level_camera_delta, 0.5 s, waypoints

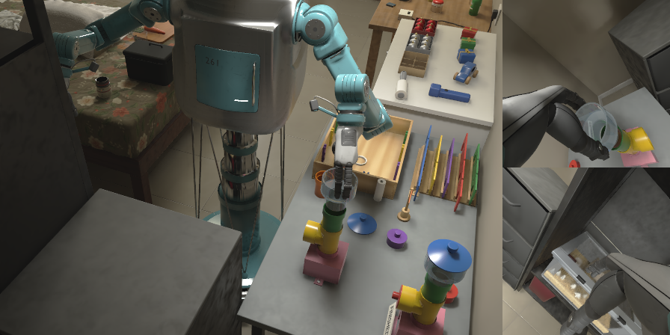R -536 840 1184, 0 100 0, -31 0 -95, 96, tips 15 -12 123, 21 106 124, 4 106 125. L 223 788 888, 0 100 0, 5 0 100, 78, tips 16 0 126, 22 -92 126, 4 -93 126. Base. Camera 1112, 1 64 76, 100 -2 0

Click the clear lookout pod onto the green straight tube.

R500500500 L499520501500500500485t503455496i499531497m500517498 B500500499
